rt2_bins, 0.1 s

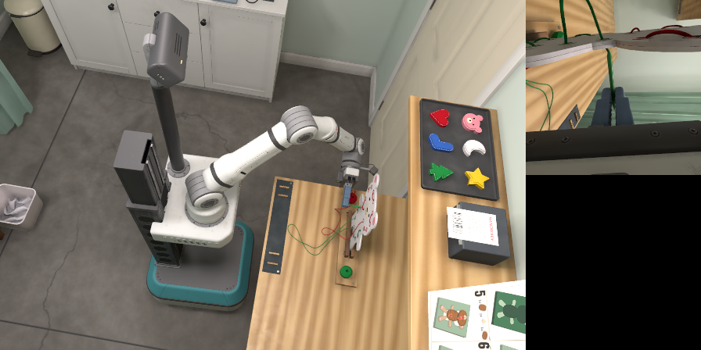R 563 35 209, -8 -98 -17, -1 -17 98, 5. Base. Camera 239 -630 1615, 1 47 -89, 99 11 7

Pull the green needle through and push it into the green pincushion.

0 129 128 133 128 128 130 240 128 128 128
